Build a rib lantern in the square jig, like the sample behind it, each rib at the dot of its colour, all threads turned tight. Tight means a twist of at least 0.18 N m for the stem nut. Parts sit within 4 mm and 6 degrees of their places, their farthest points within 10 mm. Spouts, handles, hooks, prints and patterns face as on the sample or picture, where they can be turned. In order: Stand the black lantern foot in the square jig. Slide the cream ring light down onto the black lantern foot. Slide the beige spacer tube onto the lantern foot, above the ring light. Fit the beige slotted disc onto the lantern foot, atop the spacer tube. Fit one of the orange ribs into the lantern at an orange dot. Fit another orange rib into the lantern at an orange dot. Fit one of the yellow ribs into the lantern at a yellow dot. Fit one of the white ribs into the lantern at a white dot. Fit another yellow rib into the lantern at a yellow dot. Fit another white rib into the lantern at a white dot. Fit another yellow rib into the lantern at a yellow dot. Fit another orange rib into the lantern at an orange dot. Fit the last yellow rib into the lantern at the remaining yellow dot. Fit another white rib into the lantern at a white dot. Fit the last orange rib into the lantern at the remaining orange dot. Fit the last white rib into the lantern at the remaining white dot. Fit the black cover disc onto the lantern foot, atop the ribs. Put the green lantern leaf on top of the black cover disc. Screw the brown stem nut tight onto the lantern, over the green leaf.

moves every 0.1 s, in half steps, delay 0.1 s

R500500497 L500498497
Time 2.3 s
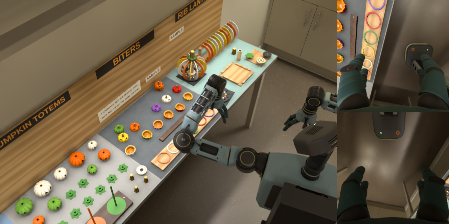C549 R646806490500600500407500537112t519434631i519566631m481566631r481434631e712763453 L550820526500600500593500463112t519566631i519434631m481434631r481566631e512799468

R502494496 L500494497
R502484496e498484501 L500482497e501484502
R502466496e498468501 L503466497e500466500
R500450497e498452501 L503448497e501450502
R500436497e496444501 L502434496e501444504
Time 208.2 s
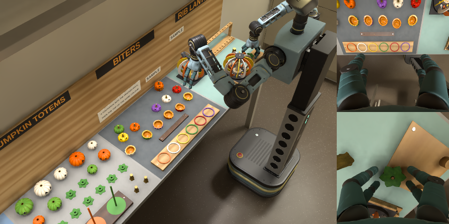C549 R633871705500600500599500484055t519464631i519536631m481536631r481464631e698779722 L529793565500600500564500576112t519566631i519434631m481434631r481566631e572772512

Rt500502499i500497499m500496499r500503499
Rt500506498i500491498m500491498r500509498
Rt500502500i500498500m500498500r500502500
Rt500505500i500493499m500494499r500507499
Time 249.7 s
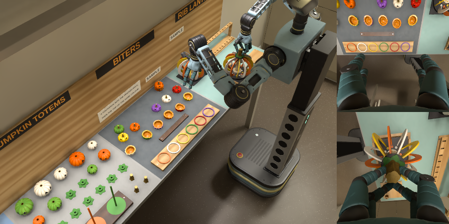C549 R609832667500600500437500578021t518482630i519518630m481505627r481495627e665756716 L529793565500600500564500576112t519566631i519434631m481434631r481566631e572772511

R506500476499652498500
R501500476499646498500
R499500483500606500500
R501500492
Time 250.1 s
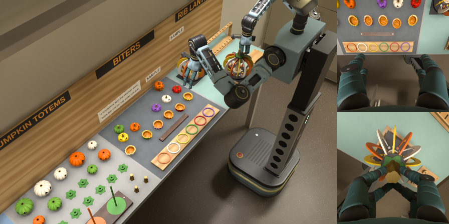C549 R610832663500600500520500598021t518482630i519518630m481505627r481495627e663755714 L529793565500600500564500576112t519566631i519434631m481434631r481566631e572772511

hold
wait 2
Rt500515495i500477490m500487493r500513493
R503500500500496500500t500505499i500492498m500495498r500505498
R504500502500484500500t500499500i500501500m500501500r500499500
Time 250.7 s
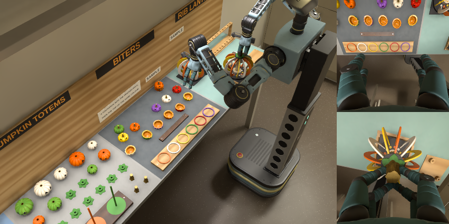C549 R610832662500600500543500590021t518481630i519519630m481505627r481495627e662754714 L529793565500600500564500576112t519566631i519434631m481434631r481566631e572772511

R505500506500464500500t500497500i500503500m500503500r500497500
R507500512500426500500t500495500i500504500m500505500r500495500e511504507
R505500519500390500500t500492500i500507500m500514502r500486502e516504510
R502498521500364500500t500495500m500515503r500485503e512510508
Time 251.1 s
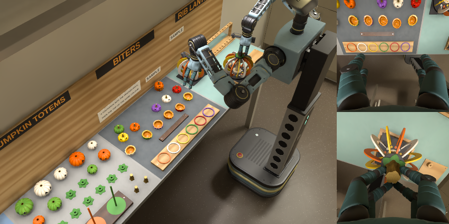C549 R610832663500600500526500597028t518478630i519522631m481509627r481492627e662755714 L529793565500600500564500576112t519566631i519434631m481434631r481566631e572772511

R497498524500354500500t500499501i500502501m500513503r500487503e512510508
R492498522500352500500m500508502r500492502e508512506
R490500519500352500500i500499500e503510503
R484500516500352500500e494510500
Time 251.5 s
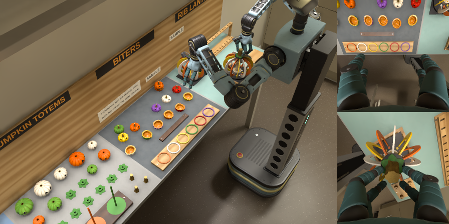C549 R609832667500600500449500586036t518474631i519526631m481523630r481477631e665756716 L529793565500600500564500576112t519566631i519434631m481434631r481566631e572772511

R481500511500350500500r500498500e492510499
R480498507500350500500m500501500e486512496
R480498501500350500500e486510496
R479498497501352502500e481510493
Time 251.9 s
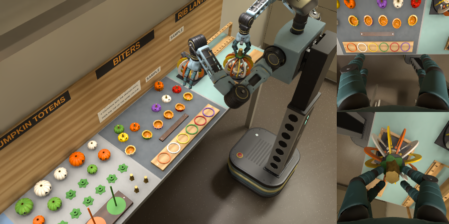C549 R606832669500600500401500517035t518474631i519526631m481525631r481474631e664758716 L529793565500600500564500576112t519566631i519434631m481434631r481566631e572772511

R479498491501352502500e481508493
R483500489501352502500e481508493
R487500482500352500500e479508491
R490498479500352500500e478508490
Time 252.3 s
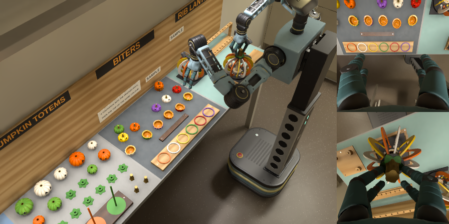C549 R602832668500600500423500436035t518474631i519526631m481526631r481474631e661759715 L529793565500600500564500576112t519566631i519434631m481434631r481566631e572772511

R495498478500352500500e482506491
R501500476500350500500e482510491
R506500476500350500500e486508493
R509500477500350500500e492504496
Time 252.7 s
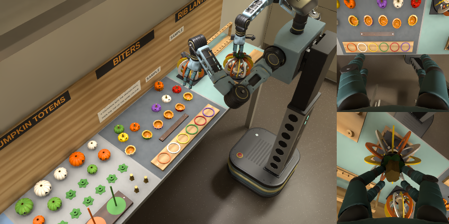C549 R601832664500600500498500400035t518474631i519526631m481526631r481474631e658761713 L529793565500600500564500576112t519566631i519434631m481434631r481566631e572772511

R514498480501352502500
R517498483500352500500
R521498488500360500500
R518500493500400500500
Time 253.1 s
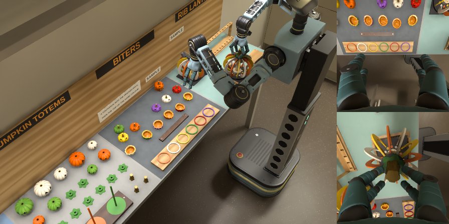C549 R602832661500600500574500433035t518474631i519526631m481526631r481474631e657762713 L529793565500600500564500576112t519566631i519434631m481434631r481566631e572772511

R512500498498446501500
hold
hold
hold
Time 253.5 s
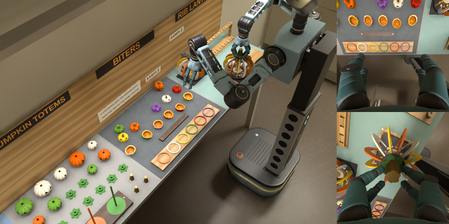C549 R604832660500600500596500472035t518474631i519526631m481526631r481474631e658763713 L529793565500600500564500576112t519566631i519434631m481434631r481566631e572772511

hold
R504500499502494499500t500513500i500488500m500489500r500512500
R504500499502488499500m500488500e493492495
Rt500506499i500488500m500488500r500512500
R504500499500496500500t500507497i500491497m500494498r500506498
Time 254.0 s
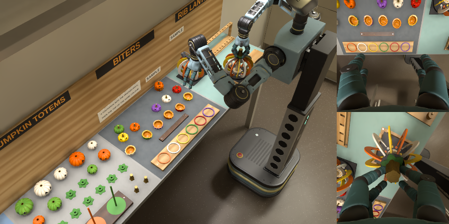C549 R604832660500600500597500475024t518481632i519521632m481519631r481481631e657763713 L529793565500600500564500576112t519566631i519434631m481434631r481566631e572772511

R503502500500508500500t500518491i500474487m500481489r500520489
R498500501500522500500t500528485i500462476m500470479r500531479
R493500504501560502500t500529484i500459473m500471479r500529479
R488498507501600502500t500531484i500457472m500474482r500526482
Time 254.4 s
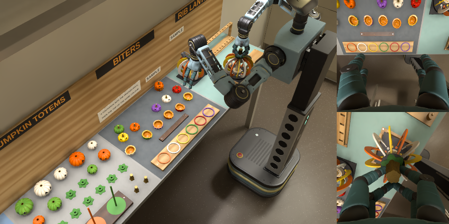C549 R604832660501600500596500473021t518482631i519520631m481505626r481495626e657762713 L529793565500600500564500576112t519566631i519434631m481434631r481566631e572771511

R486498512501630502500t500530484i500457471e499494498
R487498516501642502500r500526482e499494498
R490498519501646502500e504492502
R495500522501646502500e509492505
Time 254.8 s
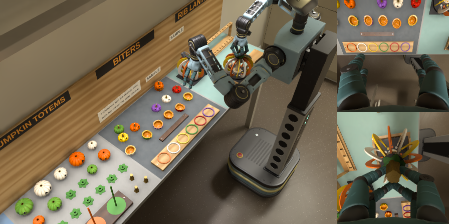C549 R602832661500600500561500420020t518483631i519519631m481505626r481495626e656762712 L529793565500600500564500576112t519566631i519434631m481434631r481566631e572772511

R501500523501646502500e509496505
R504500523501646502500e515494508
R508498522501646502500e514494507
R514498520501646502500e518492509
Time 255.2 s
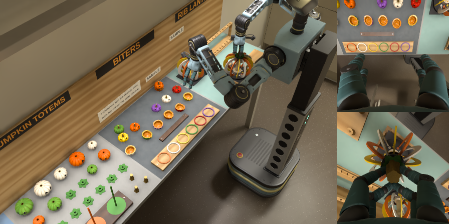C549 R601832665500600500481500402020t518483631i519519631m481505626r481495626e658761713 L529793565500600500564500576112t519566631i519434631m481434631r481566631e572772511

R517500517501646502500e518492509
R520500514500646500500e521488509
R522500510500646500500
R525500505500648500500
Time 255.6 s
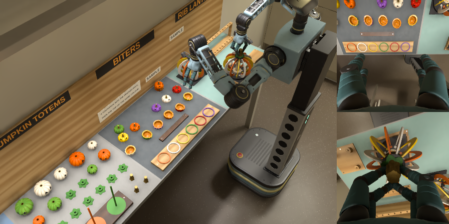C549 R603832668500600500414500449020t518483631i519519631m481505626r481495626e661759715 L529793565500600500564500576112t519566631i519434631m481434631r481566631e572771511

R526500499501648502500
R525500495501644502500e511490504
R520500493500626500500e506488500
R516500491500606500500
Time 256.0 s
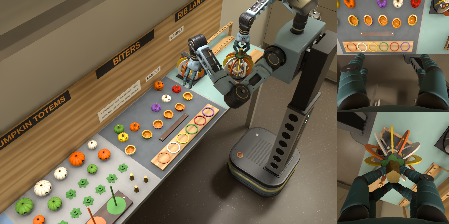C549 R607832669500600500405500530020t518483631i519519631m481505626r481495626e664758716 L529793565500600500564500576112t519566631i519434631m481434631r481566631e572772511

R512500493500580500500
R509500495500558500500
R506500498500536500500
hold
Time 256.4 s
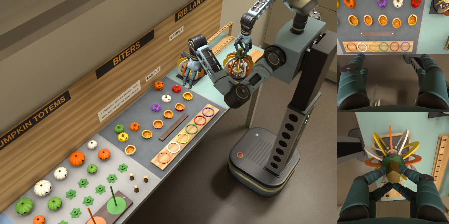C549 R609832667500600501432500574020t517483630i519519631m481505626r481495626e664757716 L529793565500600500564500576112t519566631i519434631m481434631r481566631e572771511

hold
hold
hold
R504500499500516500500
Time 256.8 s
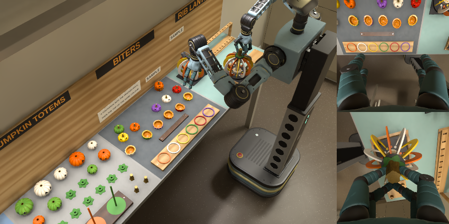C549 R609832667500600501438500579020t517483630i519519631m481505626r481495626e664757716 L529793565500600500564500576112t519566631i519434631m481434631r481566631e572771511

R505500496500532500500i499457470r500526481
R506500495500544500500
R506500495500548500500
R506500495500548500500
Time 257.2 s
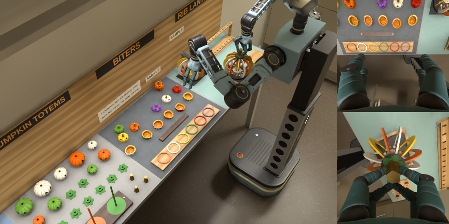C549 R610832666500600501452500588020t517483630i519519631m481505626r481495626e664757716 L529793565500600500564500576112t519566631i519434631m481434631r481566631e572771511

R505500493500548500500i499457471e497490497
R505500493500548500500t502530485i499457471
R503500495500546500500i499457471
R502500496500534500500i498457470
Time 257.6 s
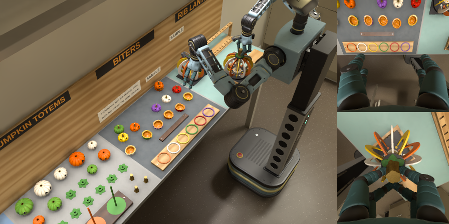C549 R610832665500600501477500597020t517483631i519519631m481505626r481495626e664756715 L529793565500600500564500576112t519566631i519434631m481434631r481566631e572772511

Ri498457470
R503500500i498457470
Ri498457470
R503500500500500500500i498457470
Ri498457470
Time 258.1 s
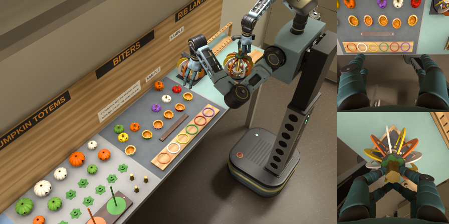C549 R610832665500600500487500599020t517483631i519519631m481505626r481495626e663755715 L529793565500600500564500576112t519566631i519434631m481434631r481566631e572772511

Ri498457470
Ri498457470
Ri498457470
R501500502500498500500i498457470
R501500504500484500500i498457470
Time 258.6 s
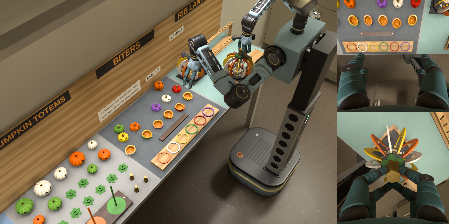C549 R610832665501600501486499599020t517483631i519519631m481505626r481495626e663755715 L529793565500600500564500576112t519566631i519434631m481434631r481566631e572772511

R500500506500472500500i498457470
R501500507500464500500i498457470
R500500506500466500500i498457470
Rt500529485i498457470
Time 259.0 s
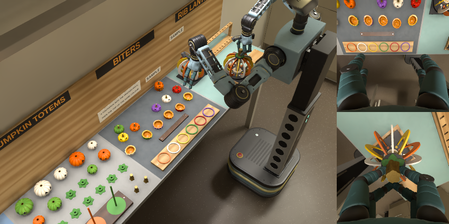C549 R610832665501600501471499596020t519483631i519519631m481505626r481495626e664756715 L529793565500600500564500576112t519566631i519434631m481434631r481566631e572772511

Ri498457470
Ri498457470
Ri498457470
Ri498457470
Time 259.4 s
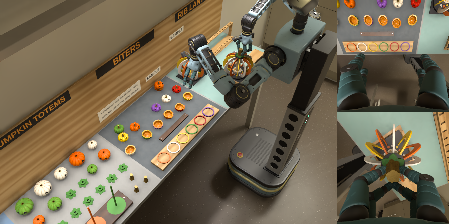C549 R610832666501600501464499593020t519483631i519519631m481505626r481495626e664756715 L529793565500600500564500576112t519566631i519434631m481434631r481566631e572772511

Rt500526488i498461476m500477485r500522485
Rt500511496i499482493m500490495r500510495
Rt500499500i500501500m500501500r500499500
Rt500497500i500503500m500503500r500497500
Rt500496500i500504500m500504500r500496500
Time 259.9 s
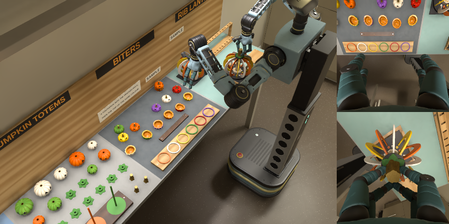C549 R610832666501600501464499593024t519481631i519521631m481507626r481494627e664756715 L529793565500600500564500576112t519566631i519434631m481434631r481566631e572772511

Rt500487500i500512500m500516503r500483503
Rm500519504r500481504
Rt500493500i500506500m500517504r500483504
Ri500501500m500511502r500489502
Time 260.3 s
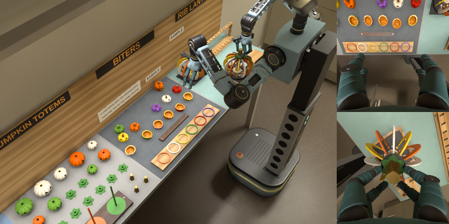C549 R610832666501600501464499593045t519469631i519531631m481522629r481478630e664756715 L529793565500600500564500576112t519566631i519434631m481434631r481566631e572772511

R503498500m500506501
Rr500496500
Rm500502500
R503498500
R503486500
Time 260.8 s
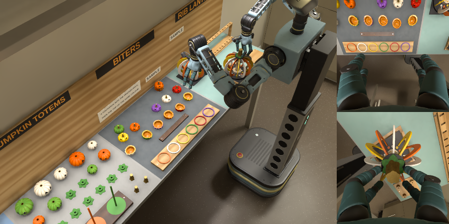C549 R610832666501600501464500593046t519469631i519531631m481530631r481470631e664756715 L529793565500600500564500576112t519566631i519434631m481434631r481566631e572772511

R503468500
R503454500
R504448502
R504440502e514472498
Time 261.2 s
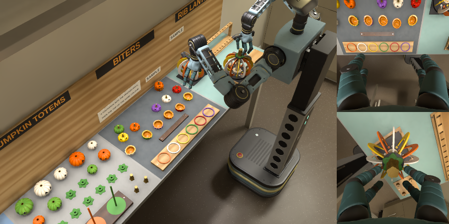C549 R610827666500600501464499593046t519469631i519531631m481530631r481470631e665755715 L529793565500600500564500576112t519566631i519434631m481434631r481566631e572772511

R507434505e516470497
R518436521e536474506
R533444545e560484515
R552462577e591500528
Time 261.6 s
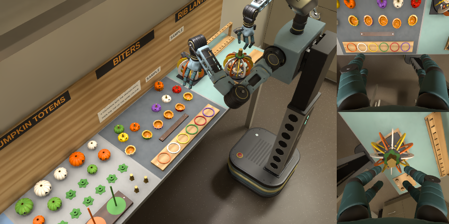C549 R611817668500600501464499593046t519469631i519531631m481530631r481469631e668750715 L528793565500600500564500576112t519566631i519434631m481434631r481566631e572772511

R568482605e619518533
R580500623e634532529
R585512629e639544519
R587516631e636544506
